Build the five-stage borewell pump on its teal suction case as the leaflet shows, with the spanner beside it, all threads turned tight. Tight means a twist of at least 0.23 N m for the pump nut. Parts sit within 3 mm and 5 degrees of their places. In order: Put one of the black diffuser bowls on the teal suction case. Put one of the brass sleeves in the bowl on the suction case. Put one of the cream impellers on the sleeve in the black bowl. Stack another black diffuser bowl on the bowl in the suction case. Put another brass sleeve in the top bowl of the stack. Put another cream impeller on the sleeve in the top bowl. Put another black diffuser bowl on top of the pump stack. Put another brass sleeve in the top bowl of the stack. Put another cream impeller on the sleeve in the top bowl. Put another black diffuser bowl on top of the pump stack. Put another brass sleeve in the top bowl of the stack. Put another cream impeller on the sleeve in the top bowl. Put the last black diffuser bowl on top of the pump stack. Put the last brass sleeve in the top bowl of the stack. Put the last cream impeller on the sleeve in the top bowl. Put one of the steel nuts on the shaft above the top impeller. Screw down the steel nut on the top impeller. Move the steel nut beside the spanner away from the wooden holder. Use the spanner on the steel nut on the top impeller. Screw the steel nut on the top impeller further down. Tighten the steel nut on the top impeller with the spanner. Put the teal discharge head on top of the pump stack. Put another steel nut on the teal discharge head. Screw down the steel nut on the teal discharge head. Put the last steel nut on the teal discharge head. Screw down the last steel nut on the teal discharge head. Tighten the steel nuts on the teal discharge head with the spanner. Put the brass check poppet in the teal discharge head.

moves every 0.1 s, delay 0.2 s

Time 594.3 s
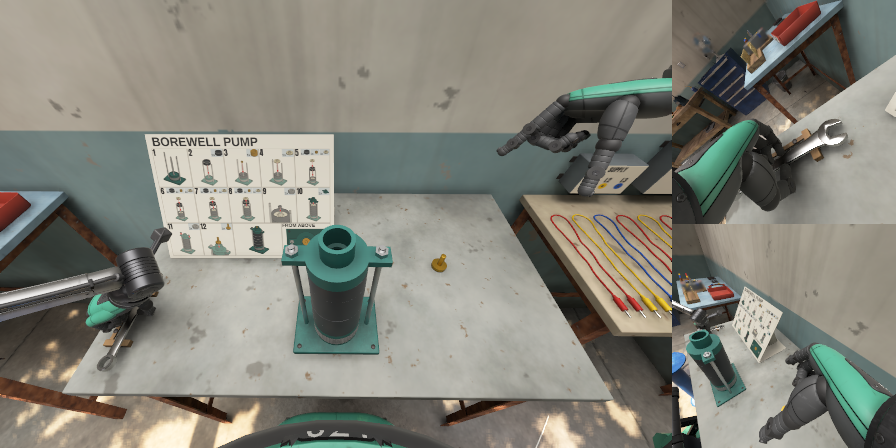C547 R574553326455584469442500582070t515488623i516601625m507544574r490541566l479539560e620563255 L393636308493600500600507504005t517467606i518439607m507456567r490458559l478460554e378550249 E500545

hold
Lt500494498i501506497m500500499r500500499
Lt500498499i500502499m500500501r501500500
Lt500501500i500499500m500500501r501500501l500501501
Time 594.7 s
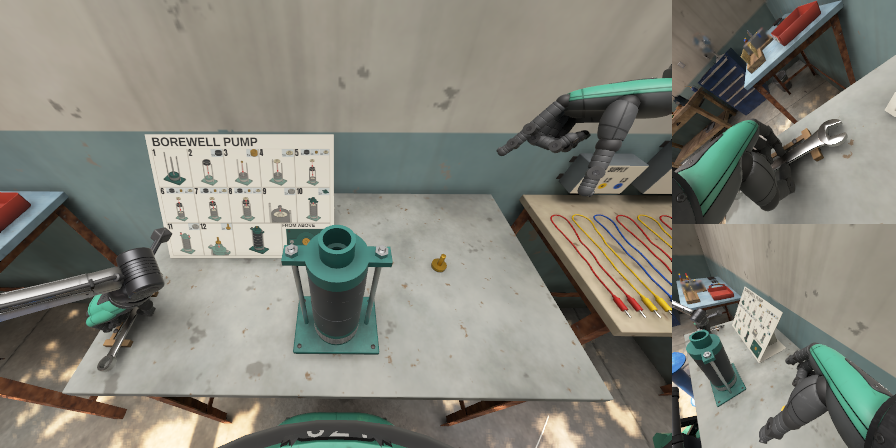C547 R574553326455584469442500582070t515488623i516601625m507544574r490541566l479539560e620563255 L393636308493600500600507504005t517467606i518440608m507455564r490457557l478458552e378550249 E500545

Lt500501500i500499500
Lt500502500i500498500
Lt500503500i499497500
Lt500506500i499494500m500501501r500501501l501500501
